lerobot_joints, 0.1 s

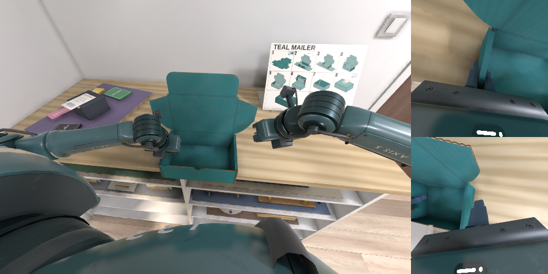R joints 81 30 -83 111 -117 68 50, 478 7 130, 40 39 -83, 58 -81 -10, 0. L joints 33 66 -50 132 -139 86 74, 401 288 27, 41 12 -90, 28 -96 0, 9. Torso joints 381. Base. Head 22 45. Camera 105 30 471, 66 26 -71, 37 -93 0
{"right_j1.pos": 81.4, "right_j2.pos": 29.9, "right_j3.pos": -83.0, "right_j4.pos": 111.3, "right_j5.pos": -117.1, "right_j6.pos": 67.9, "right_j7.pos": 50.3, "right_grip.pos": 0, "left_j1.pos": 33.4, "left_j2.pos": 66.1, "left_j3.pos": -50.1, "left_j4.pos": 131.8, "left_j5.pos": -138.6, "left_j6.pos": 85.8, "left_j7.pos": 73.8, "left_grip.pos": 8, "t1.pos": 381.0, "forward.pos": 0.0, "left.pos": 0.0, "turn_left.pos": 0.0, "pan.pos": 21.8, "tilt.pos": 45.0}

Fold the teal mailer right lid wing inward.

{"right_j1.pos": 77.9, "right_j2.pos": 38.2, "right_j3.pos": -79.7, "right_j4.pos": 106.7, "right_j5.pos": -104.3, "right_j6.pos": 53.4, "right_j7.pos": 21.7, "right_grip.pos": 0, "left_j1.pos": 33.4, "left_j2.pos": 66.0, "left_j3.pos": -50.2, "left_j4.pos": 131.8, "left_j5.pos": -138.7, "left_j6.pos": 85.9, "left_j7.pos": 73.9, "left_grip.pos": 0, "t1.pos": 381.0, "forward.pos": 0.0, "left.pos": 0.1, "turn_left.pos": 0.0, "pan.pos": 21.6, "tilt.pos": 45.0}
